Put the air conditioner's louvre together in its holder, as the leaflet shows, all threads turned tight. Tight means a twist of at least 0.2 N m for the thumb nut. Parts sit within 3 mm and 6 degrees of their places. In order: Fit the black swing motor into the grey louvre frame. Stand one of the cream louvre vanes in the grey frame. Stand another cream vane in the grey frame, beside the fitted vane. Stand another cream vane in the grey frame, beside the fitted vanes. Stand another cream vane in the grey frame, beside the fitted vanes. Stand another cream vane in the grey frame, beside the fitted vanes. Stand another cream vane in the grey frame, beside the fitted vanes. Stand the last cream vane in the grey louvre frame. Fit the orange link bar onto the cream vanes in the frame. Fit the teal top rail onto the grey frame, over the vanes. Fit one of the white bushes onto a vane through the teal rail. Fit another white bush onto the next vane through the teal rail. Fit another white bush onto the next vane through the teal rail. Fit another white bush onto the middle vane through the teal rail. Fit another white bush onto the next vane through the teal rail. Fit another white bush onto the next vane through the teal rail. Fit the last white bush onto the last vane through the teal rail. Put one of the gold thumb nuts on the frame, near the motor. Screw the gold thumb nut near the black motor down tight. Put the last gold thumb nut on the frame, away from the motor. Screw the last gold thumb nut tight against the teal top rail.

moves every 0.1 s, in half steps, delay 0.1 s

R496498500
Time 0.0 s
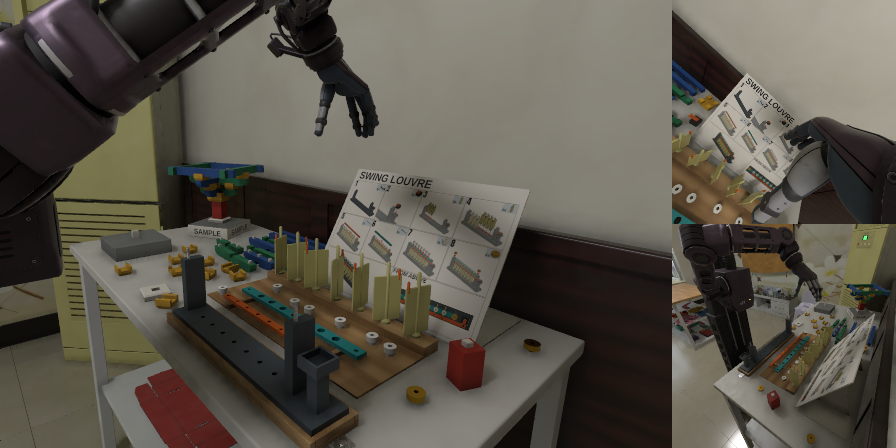C513 R497502430500600500574500567081t513490603i518589604m503590605r489590602l476588586e487458346

hold
Ri501500500r500491501l500498501
Rm501500500r500464495l502480506
R498500502i502500500m502500500r502446473l505455497
Rr502456456l506448473
Rl503468461
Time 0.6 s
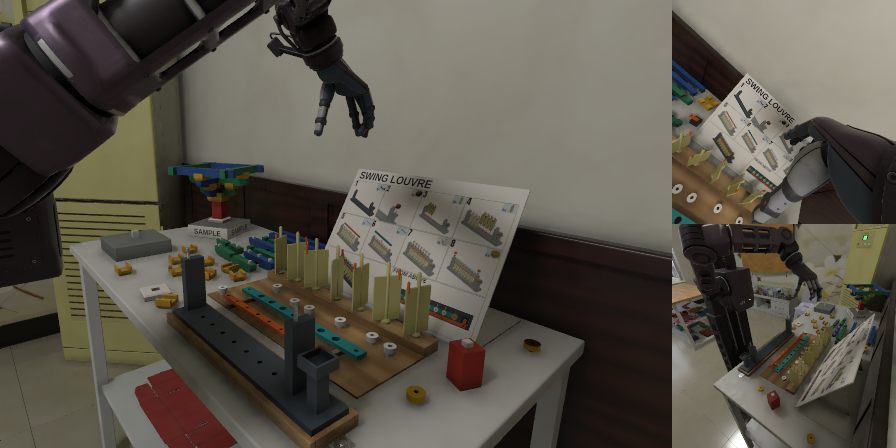C513 R497502430500600500574500567081t513490603i519589604m504590605r489553596l478566591e487458346

Rl502489470
Rl500500486
Rr500501496l501500495
B500503500
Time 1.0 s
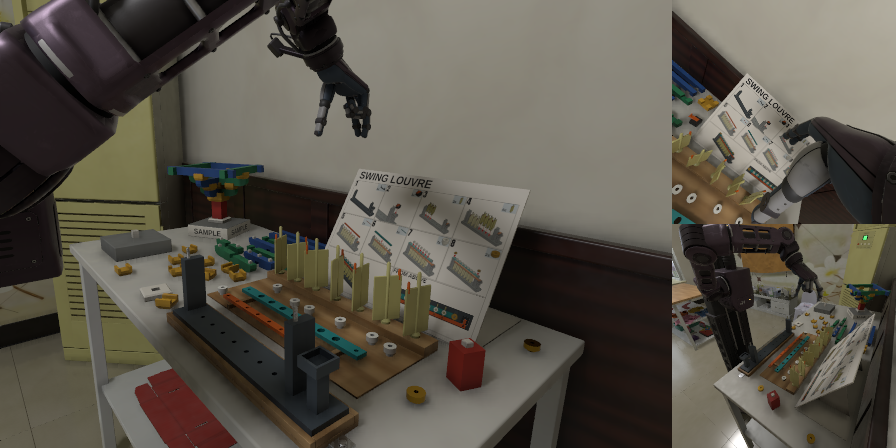C513 R497502430500600500574500567081t513489603i520589604m505590605r491533559l482532553e487458346

Rr500501497 B501511500
B501523500
B501534501
B502544501
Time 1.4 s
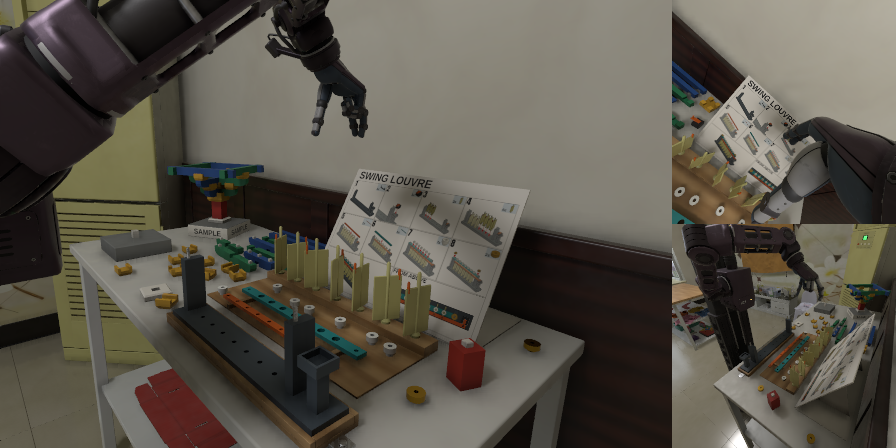C513 R494502433500600500574500567081t513489603i520589604m505590605r491534556l482533550e484458350

B503552501
B503558501
B503563501
B503566501
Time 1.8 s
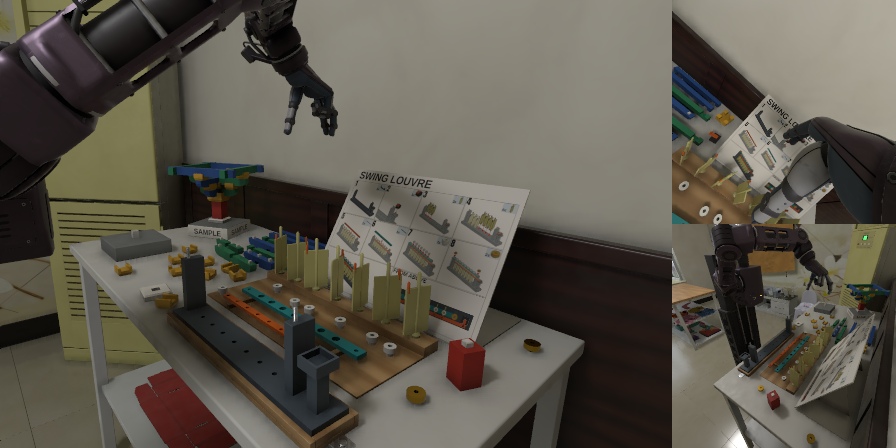C513 R480502451500600500574500567081t513489603i520589604m505590605r491534556l482533550e470458367

R496498500 B503567501
B503566501
B503562501
B503557501
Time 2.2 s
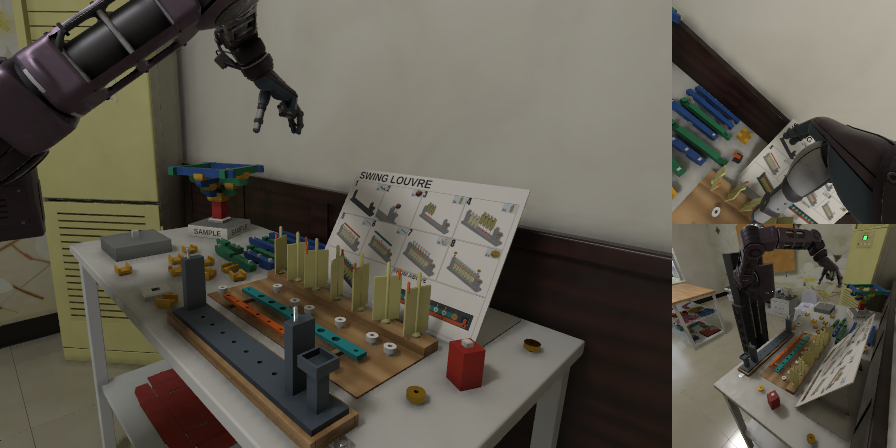C513 R461502473500600500574500568081t513489603i520589604m505590605r491534556l482533550e452458389

B502549501
B502541501
B502531501
B501521500
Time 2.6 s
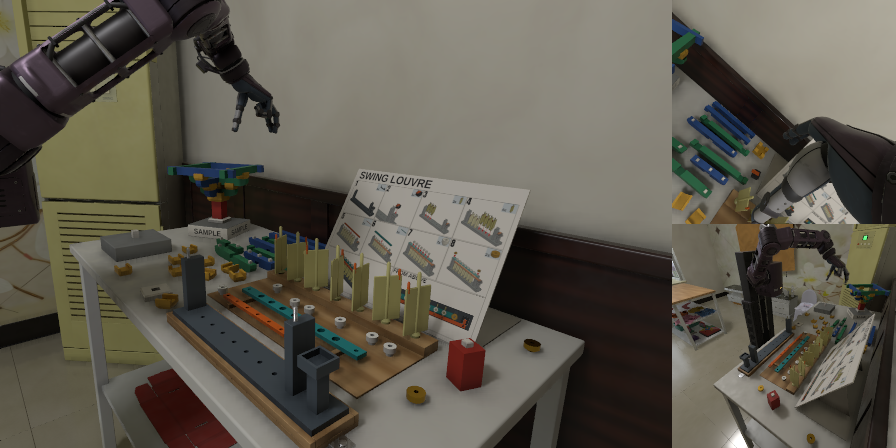C513 R446502491500600500574500568081t513489603i520589604m505590605r491534556l482533550e438458406

B500510500
hold
hold
hold
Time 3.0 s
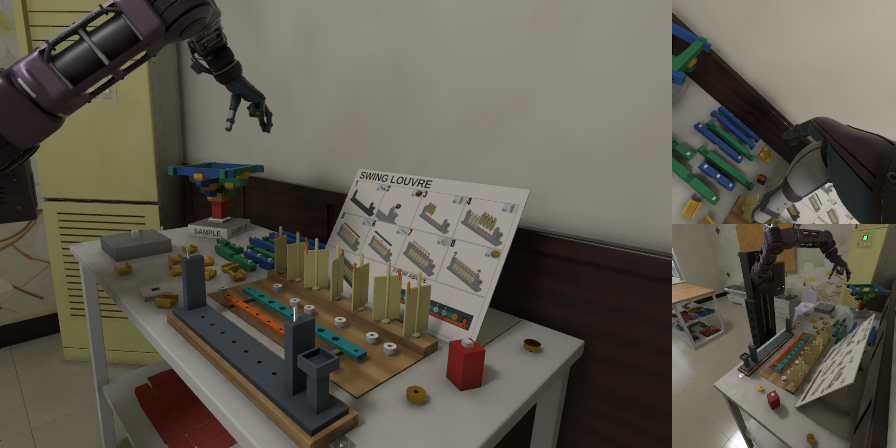C513 R443502495500600500573500568081t513489603i520589604m505590605r491534556l482533550e434458411

hold
hold
hold
R492502504504502504500
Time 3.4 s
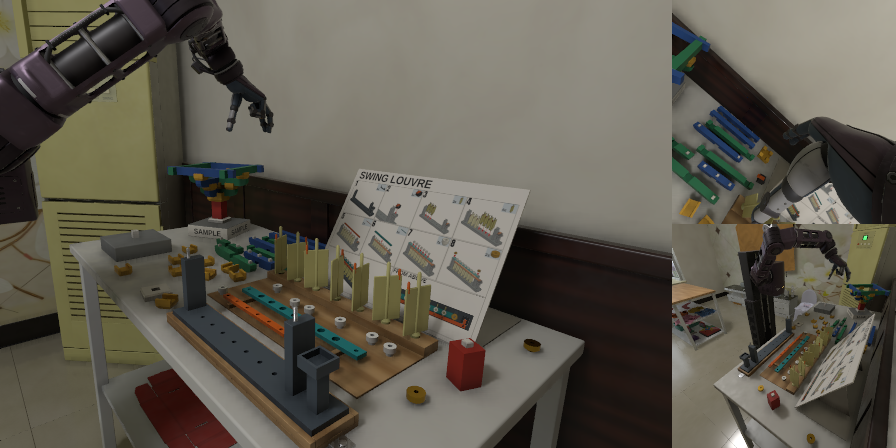C513 R443502495500600500573500568081t513489603i520589604m505590605r491534556l482533550e434458411

R483504509507504514500
R469508516514510529500e504504500
R456510525521516545500e504504498
R444508533527522560500e506508498
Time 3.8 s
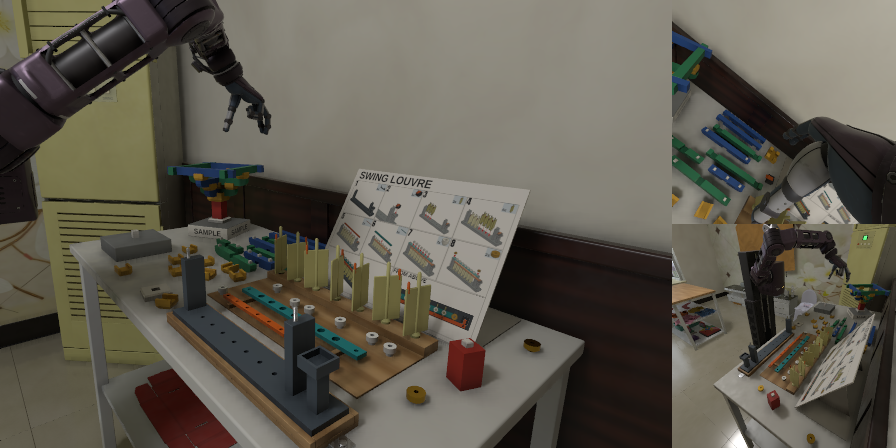C513 R440503496490599505575504566081t513489603i520589604m505590605r491534556l482533550e435459411

R436500538530528572500e510514499
R431488544533538588500e512516497
R433472550534548602500e514518497
R441456555533556616500e514520497
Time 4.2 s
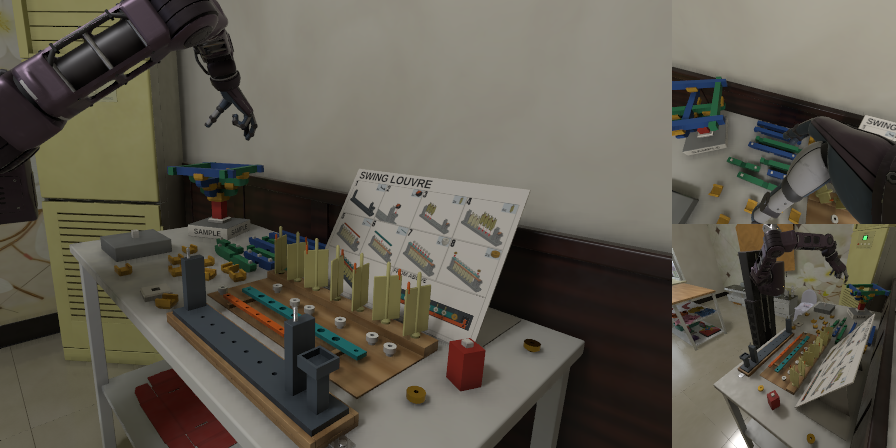C513 R427502505450581529579529554081t513489603i520589604m505590605r491534556l482533550e436460411

R459438558532564630500e516522497
R487426557528572642500e516524495
R521420553523578654500e518526495
R557424545518582663500e518528495
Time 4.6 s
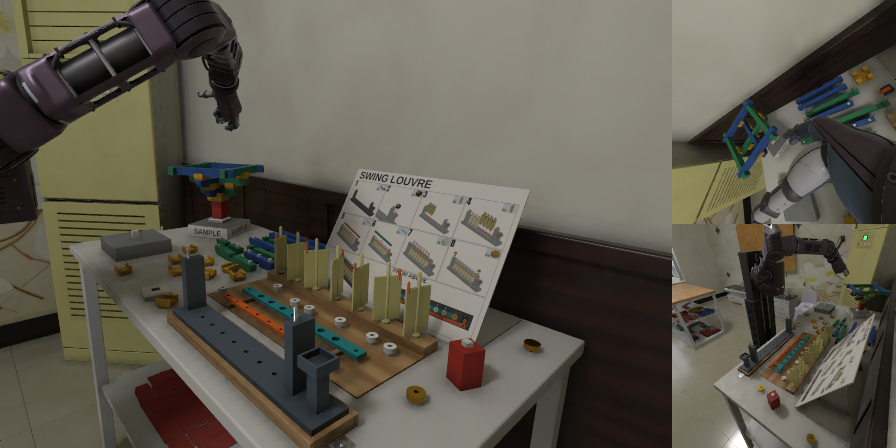C513 R418489517429514569550579536081t513489603i520589604m505590605r491534556l482533550e439464411

R594440536516584671500e518528493
R623466523514584675500
R640498506512584675500
R647534487512584673500
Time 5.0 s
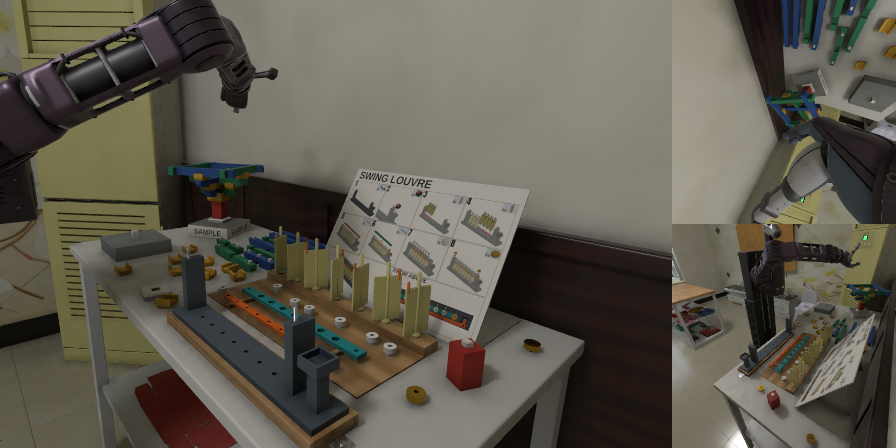C513 R437475525501457590466585541081t513489603i520589604m505590605r491534556l482533550e442469410

R642566468514588671500
R627594451514588663500e512526493
R604614438513590653500e510524493
R576624430512590641500e510522495
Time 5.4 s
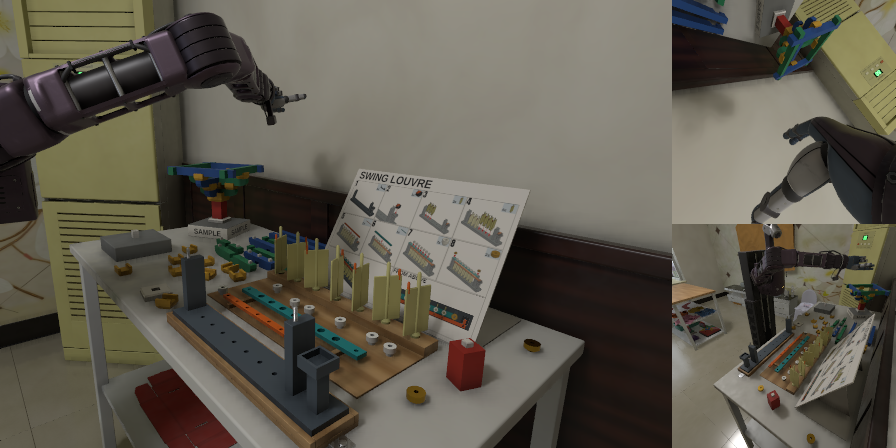C513 R468488519579503561439515578081t513489603i520589604m505590605r491534556l482533550e445475408

R548626425511588627500e510522495
R527622421507588613500e508520494
R511614422502584598500e506518496
R496598428499578584500e506516498
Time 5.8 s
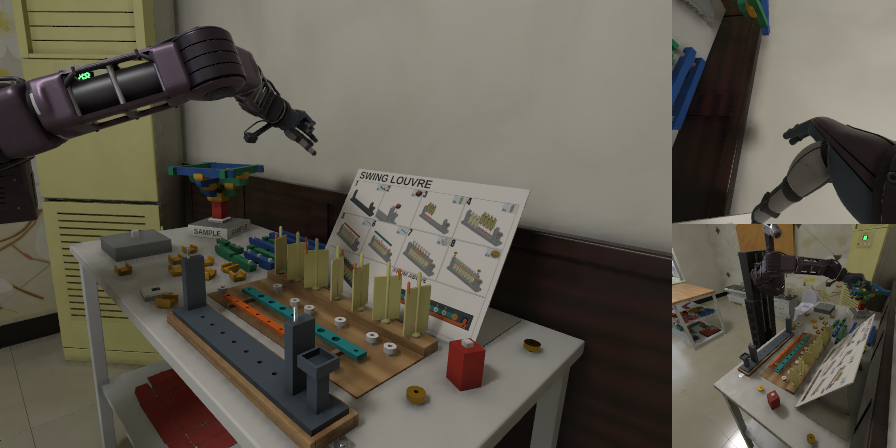C513 R480515503568572516502477597081t513489603i520589604m505590605r491534556l482533550e447480407

R486580435496568568500e506516500
R481562445495558554500e504512498
R480546457494544540500
R486530471494530526500
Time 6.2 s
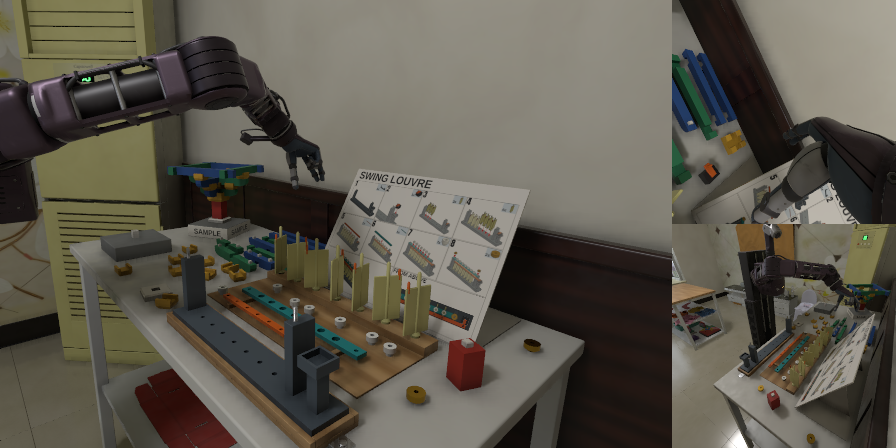C513 R478533489526596491555493583081t513489603i520589604m505590605r491534556l482533550e449483406

R491514485497518514500
hold
R496498500
hold
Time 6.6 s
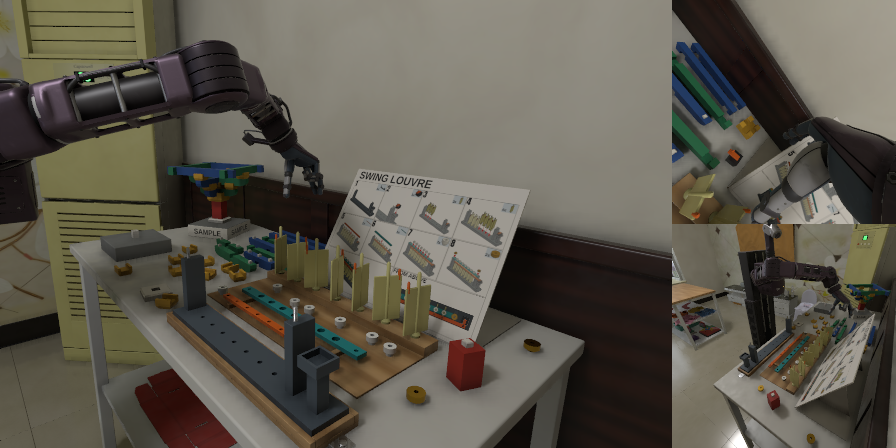C513 R476538485511598486567503574081t513489603i520589604m505590605r491534556l482533550e449484406

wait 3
R496498500
hold
R496496500
hold
hold
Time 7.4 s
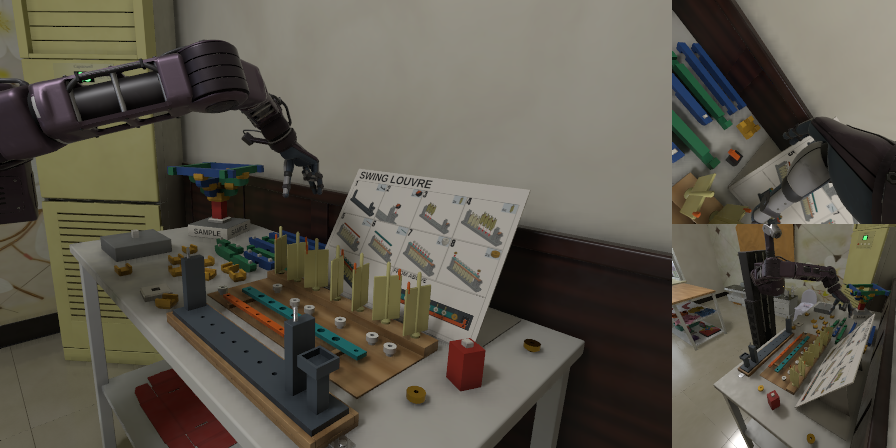C513 R475537485512598486567502574081t513489603i520589604m505590605r491534556l482533550e449484406

hold
R502520506t500508501i500490501m500492500
R509544513498500498500t500512501i500485501m500488500
R521582523496498498500t500513501i500487500m500488500
R530606532496498498500t500511500i500496500m500489500e499556550
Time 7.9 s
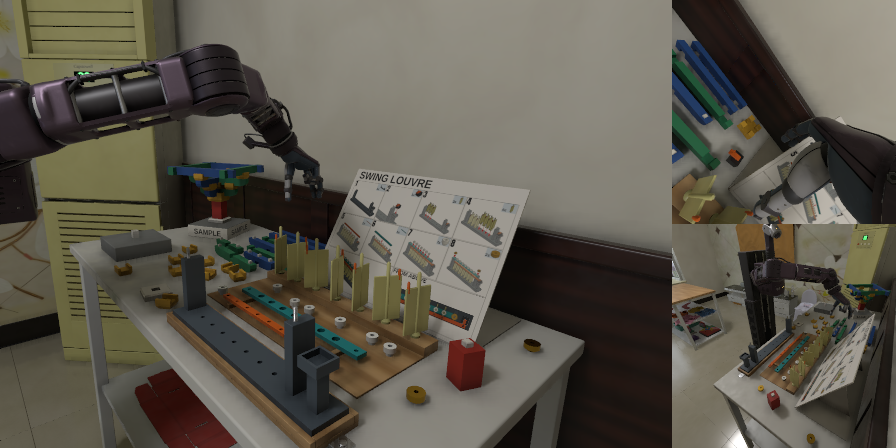C513 R476541486512598486567502574072t513496604i520579606m505583605r491534556l482533550e449486408

R532624536496498496500t500505500i500496500m500495500e494570560
R530622534496498496500t500501500i500499500m500499500e488572559
R523596523t500510500i500493500m500496500r500500499l500500499
R513562515t500501500i500499500m500499500r501500500
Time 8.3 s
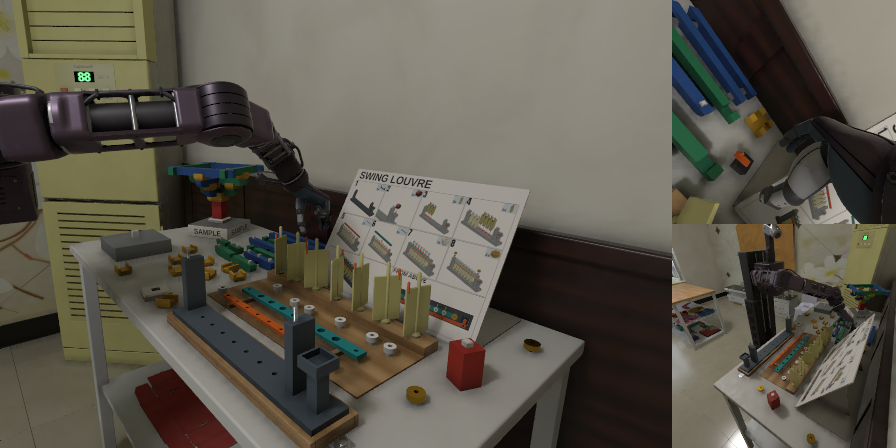C513 R483564492514598483566504575055t513505605i520573605m505574605r491534556l482533550e448498419

R504532506500500498500t500512499i500495500m500494499r500500499
R498516502t500497500i500502500m501500500r500500501
R498506500m500501500r499500500l500500501
Rm500502500
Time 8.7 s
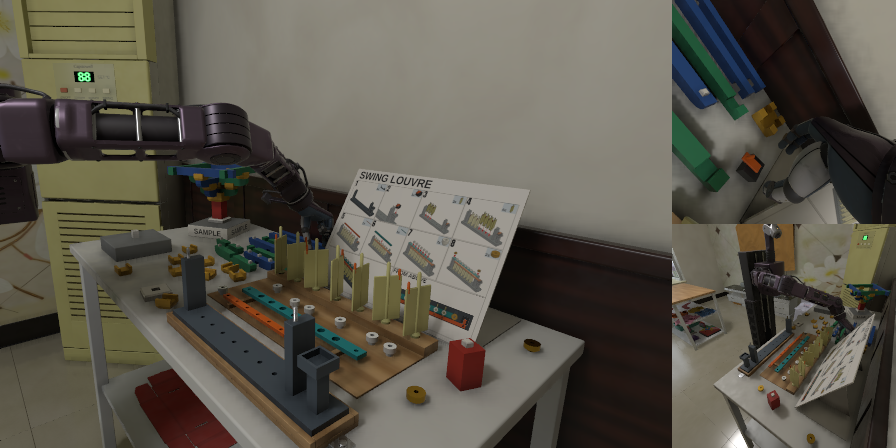C513 R485573494514597482566504575044t513513604i520569605m505570605r492534555l482533549e447505423

Ri500501500
hold
Rr501500500
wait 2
R498518502500498500500t500504500i500495500m500495500
R500538502500496498500
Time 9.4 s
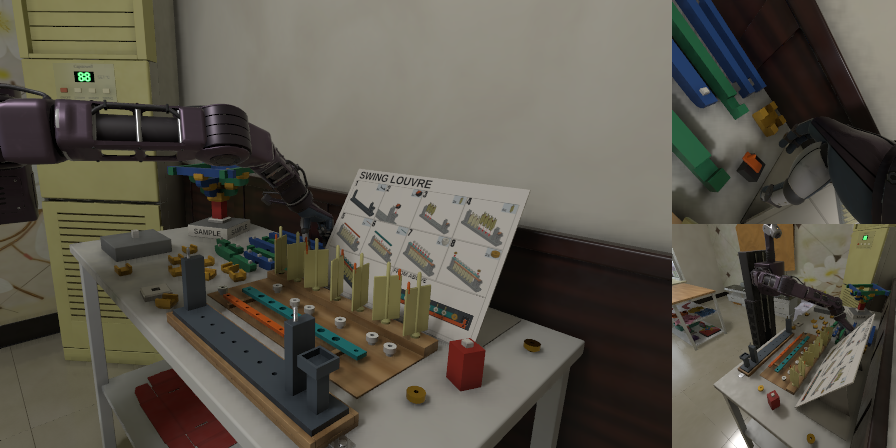C513 R485573494515597482566504575052t513507605i520572605m505572605r492534556l482533550e447505423

R500552502500496498500t500504500i500495500m500495500
R498552500t500504500i500495500m500495500
R496544500t500504500i500495500m500495500
R498530500t500504500i500495500m500495500
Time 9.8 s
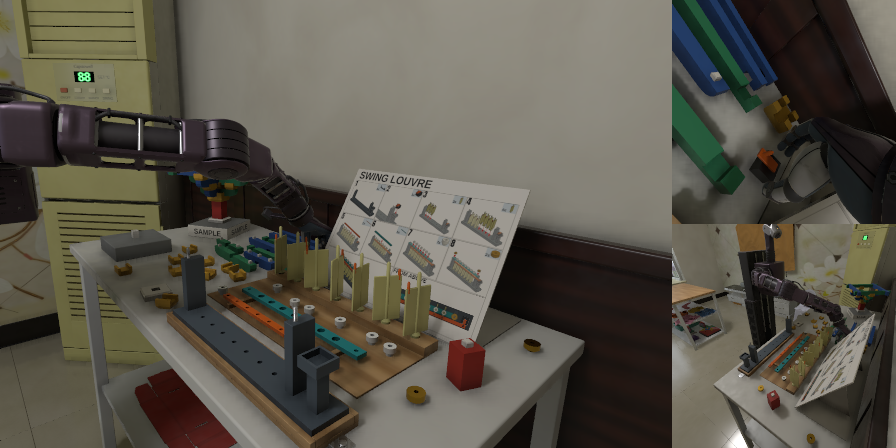C513 R485583494515597483564504576040t513512605i520565605m505565605r492534556l482533550e446511424

R498514500t500504500i500495500m500496500
Rt500505500i500495500m500496500
Rt500505500i500495500m500496500
R498498500t500505500i500494500m500496500
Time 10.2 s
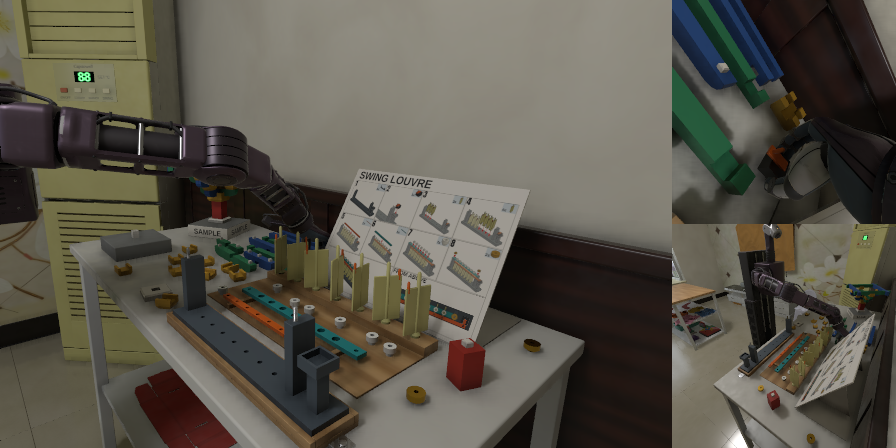C513 R485586494515597483564503576029t513517605i520559605m505559605r492534556l482533550e445514425

Rt500505500i500494500m500496501
Rt500500499i500500499m500495500
Rt500505499i500497499m500499499
Rt501511497i499495498m500498498r500500498l500500498
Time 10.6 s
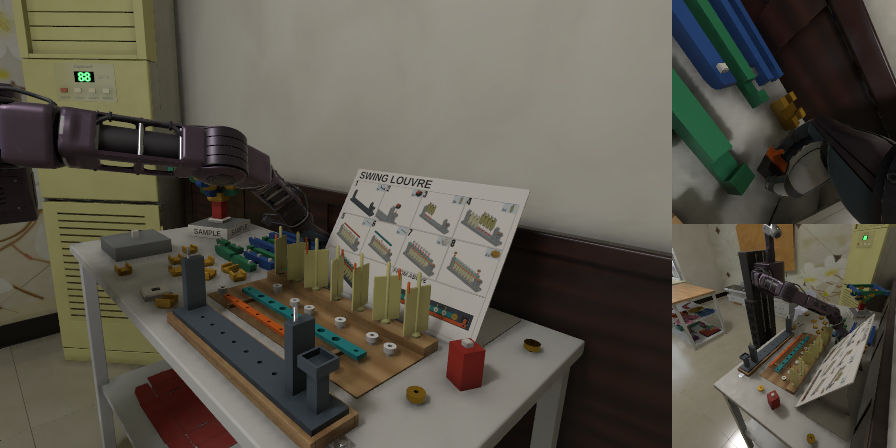C513 R485586494516597483564503576026t513518605i520556605m505556606r492534556l482533550e445514425

R498494500t501517496i499492498m500496498l501500498
R498488500t501518496i499491498m500494498r500500497
R498478500t501516496m499493498l501500498
R496474500r500500498
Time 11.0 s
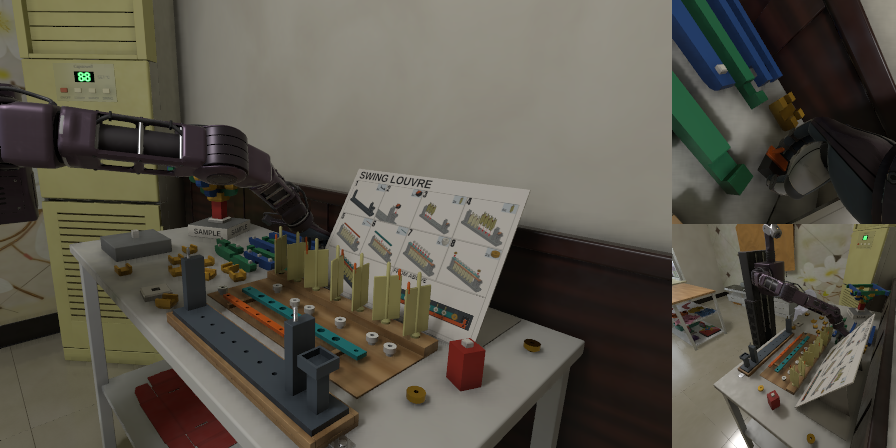C513 R485585494516597483564503576023t512521604i520556605m506557605r492534553l483533548e445513425

R496482500t502515496r500500498l500500498
R498492500r500500498l500500498
hold
Rm500493497r499500498l500500498
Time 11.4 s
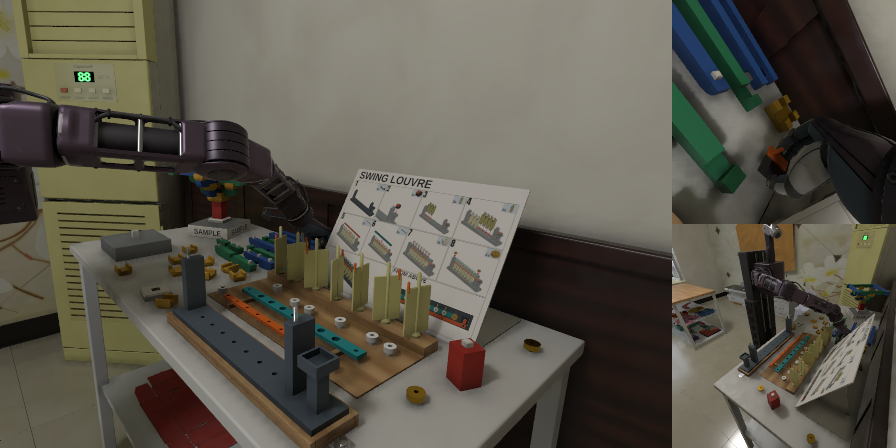C513 R485582494516597483564503576023t513520604i520556606m505557605r492533551l483533546e446511424

hold
R496496500e500494504
R496488500r500501498l500501499e500484502
R498478500e500476502
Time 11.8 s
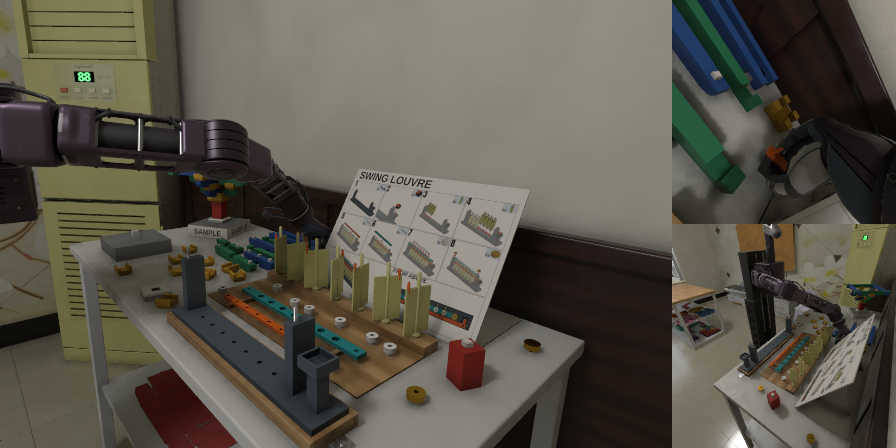C513 R485582494515597483564503576023t513520604i520556606m505556605r492533549l482533544e446511424

R498468500e500470500
R498458500e500462498
R496450500e500456498
R496448500e500454498
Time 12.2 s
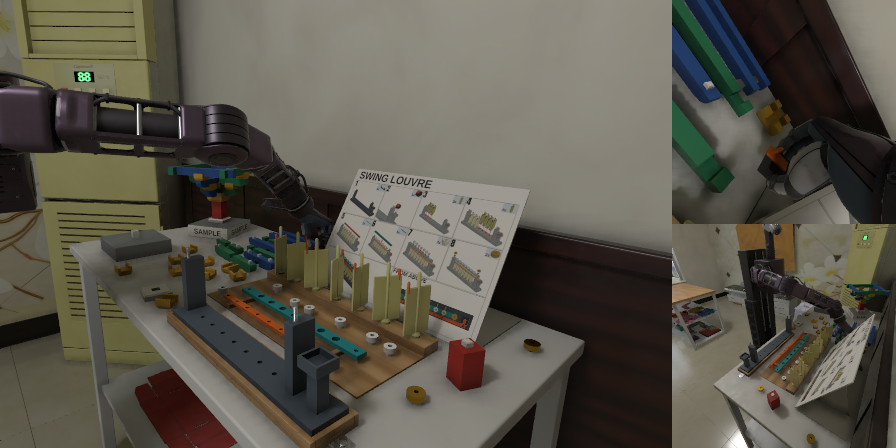C513 R485575494516597483564503576023t513520604i520556606m505556605r492534548l482534544e446505424

R498448500e500452500
R498450500e500452500
R498458502e498458500
R496458502e498460502
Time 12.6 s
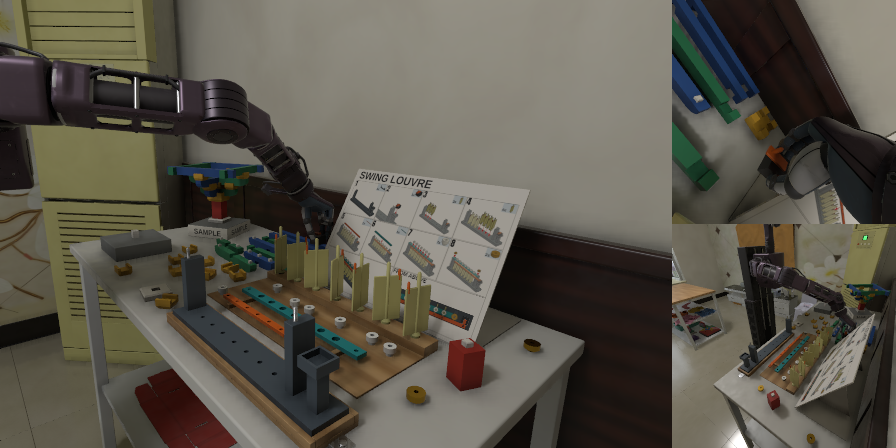C513 R485565494516597483564503576023t513520604i520556606m505556605r492534548l482534544e446495424

R496452500e500454500
R498446500e500450498
R498448500e500452500
R498452500e500456500
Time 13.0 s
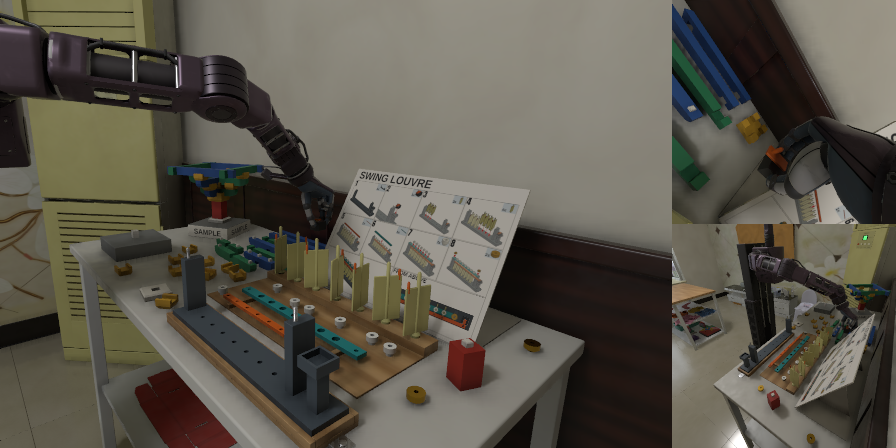C513 R485556494516597483564503576023t513520604i520556606m505556605r492534548l482534544e446486424

R496456500e500456500
R496458500e500458500
R496458500e500460500
R498454500e500458500
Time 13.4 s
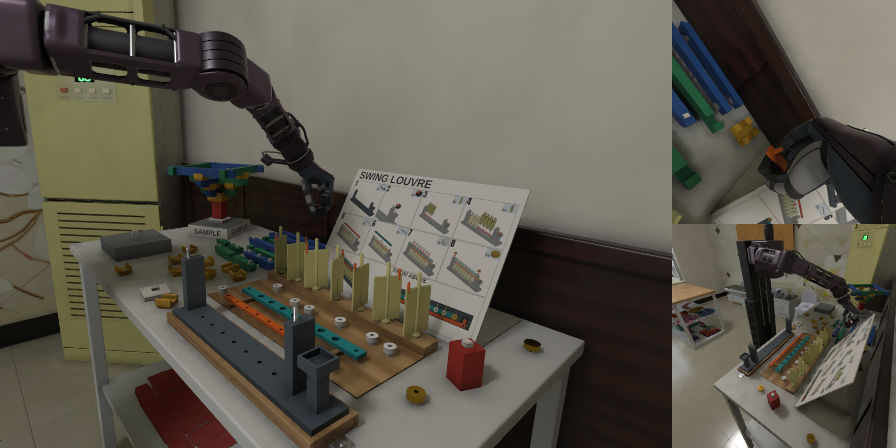C513 R485548494516597483564503576023t513520604i520556606m505556605r492534548l482534544e446478424

R498454500e498454500
R498450500e500452500
R496458500e500460500
R496458500e500460498
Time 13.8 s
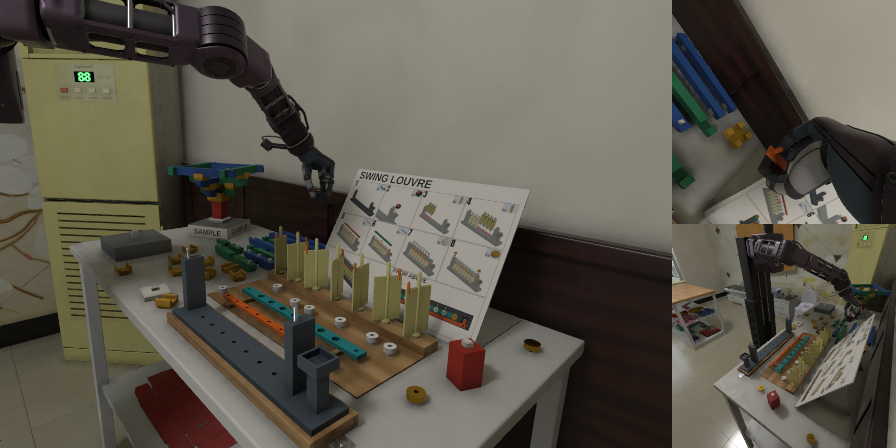C513 R485539494516597483564503576023t513520604i520556606m505556605r492534548l482534544e446469424

R498458500e500460500
R498460500e500462500
R496464500e500466500
R496464500e500466500
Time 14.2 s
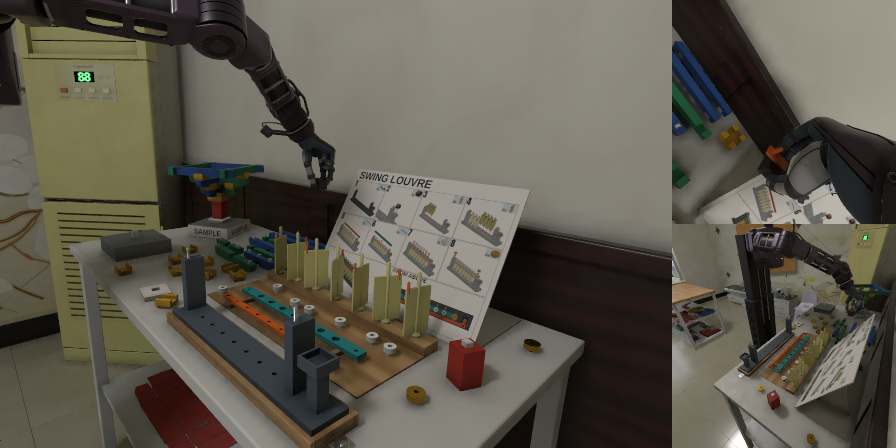C513 R485531494516597483564503576023t513520604i520556606m505556605r492534548l482534544e446461424

R496462500i498490497r500501499l500501499e500464500
R498466500e498466502
R498476500e498474504
hold
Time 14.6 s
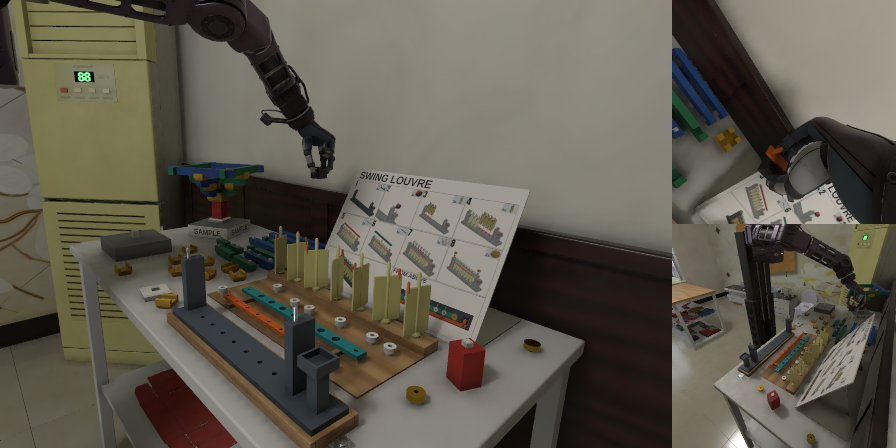C513 R485525494515597483565503576023t513520604i520556606m505556605r492535547l482535543e446454424

hold
hold
hold
hold
R493504482500492502500
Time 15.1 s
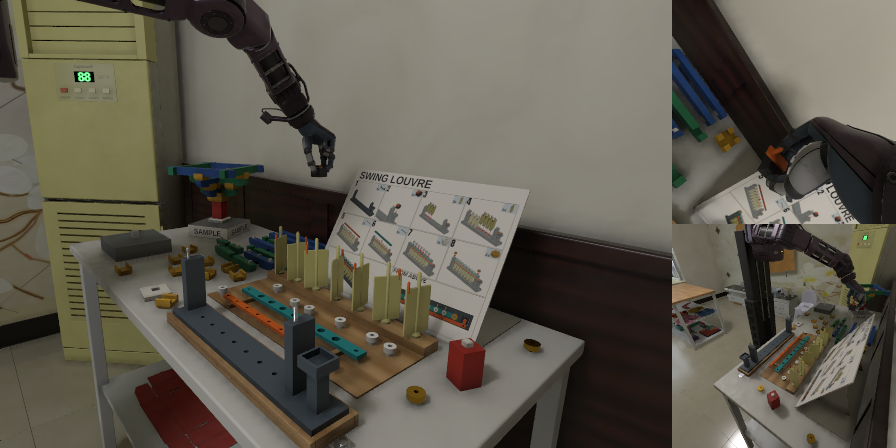C513 R485524494515597483564503576023t513520604i520556606m505556605r492535547l482535543e446453425

R488516459502484502500
R482532423502472504500
R478544397504462506500
R473552376504456508500
